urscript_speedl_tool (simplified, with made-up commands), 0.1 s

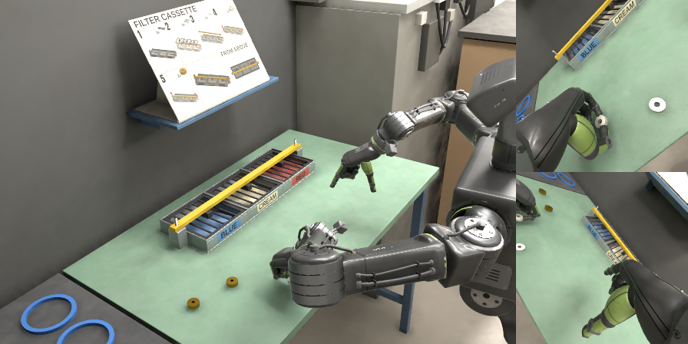R 240 772 1303, -6 100 1, -98 -6 20, 72, tips 15 -12 123, 15 106 124, 6 44 74, -10 40 66, -21 39 60. L 45 897 1038, 0 100 0, 70 0 -72, 9, tips 17 -30 107, 18 -63 108, 6 -44 64, -10 -42 57, -22 -42 52. Base. Camera 915, -2 48 88, 100 5 0

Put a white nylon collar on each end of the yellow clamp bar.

right: speedl(in_tool([0.082, 0.023, 0.037, 0.05, 0.01, -0.13]), a=5)
right: rq_move(93)
right: set_thumb([0.000, 0.046, 0.015])
right: set_index([0.001, -0.050, 0.013])
right: set_middle([0.000, 0.000, 0.000])
right: set_ring([0.000, 0.000, 0.000])
right: set_little([0.000, 0.000, 0.000])
left: speedl(in_tool([-0.130, -0.033, -0.111, -0.01, 0.00, -0.09]), a=5)
left: rq_move(255)
left: set_thumb([0.000, 0.000, 0.000])
left: set_index([0.000, 0.000, 0.000])
left: set_middle([0.000, 0.000, 0.000])
left: set_ring([0.000, 0.000, 0.000])
left: set_little([0.000, 0.000, 0.000])
set_base([0.000, 0.000, 0.00])
